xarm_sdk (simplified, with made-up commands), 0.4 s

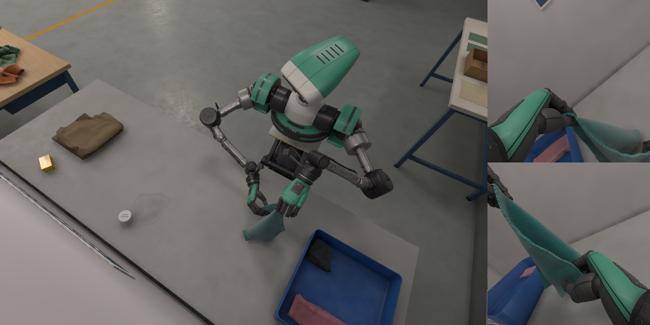R 501 71 109, 19 92 -33, 98 -17 9, 0, tips 17 44 122, 21 59 125, 4 56 124, -13 54 122, -27 56 110. L 571 133 335, 27 -3 -96, -95 13 -27, 0, tips 17 -42 126, 23 -56 127, 4 -47 126, -13 -47 121, -28 -49 110. Base. Camera 978 168 1161, -51 -25 -82, -50 86 5
right.set_servo_cartesian([501.3, 71.2, 109.2, 164.1, -69.9, 95.3])
right.set_gripper_position(0)
right.move_thumb(16.6, 44.1, 121.9)
right.move_index(20.9, 58.7, 124.7)
right.move_middle(4.3, 56.0, 124.1)
right.move_ring(-12.6, 54.0, 121.7)
right.move_little(-27.2, 56.0, 109.5)
left.set_servo_cartesian([570.9, 132.9, 334.6, -164.3, 0.2, -97.7])
left.set_gripper_position(0)
left.move_thumb(17.2, -42.3, 125.8)
left.move_index(23.0, -55.6, 127.1)
left.move_middle(4.4, -47.2, 125.6)
left.move_ring(-12.9, -46.5, 121.1)
left.move_little(-27.6, -49.3, 109.6)
base.move(0.0, 0.0, 0.0)

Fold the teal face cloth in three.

right.set_servo_cartesian([508.0, 39.3, 129.0, 154.8, -67.2, 112.5])
right.move_thumb(17.6, 56.1, 116.8)
right.move_index(20.4, 50.0, 121.7)
right.move_middle(4.5, 52.9, 122.8)
right.move_little(-27.3, 56.7, 109.5)
left.set_servo_cartesian([575.5, 135.0, 340.4, -164.3, 0.2, -96.6])
left.move_thumb(17.2, -68.5, 116.0)
left.move_index(20.2, -37.5, 120.0)
left.move_middle(4.1, -41.3, 122.4)
left.move_ring(-12.9, -46.4, 121.1)
left.move_little(-27.6, -49.2, 109.6)
base.move(0.0, -0.2, 0.0)
